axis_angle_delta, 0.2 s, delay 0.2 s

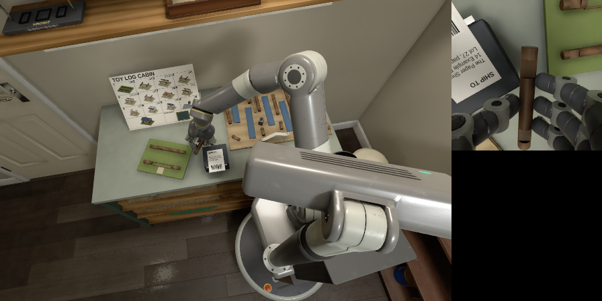R 517 298 136, 13 15 -98, 61 77 20, 14, tips 0 -19 175, 30 18 178, 0 18 178, -30 18 178. Base. Camera -70 266 1137, 45 -6 -89, -27 -96 -7

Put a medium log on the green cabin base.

position: -0.8 11.1 -1.5; rotation: 0.20 -0.14 0.97 8.3; gripper: 0.0; thumb: 0.0 0.7 -0.2; index: 0.0 -0.4 -0.2; middle: 0.0 -0.4 -0.2; ring: 0.0 -0.4 -0.2
base: 0.0 0.0 0.0
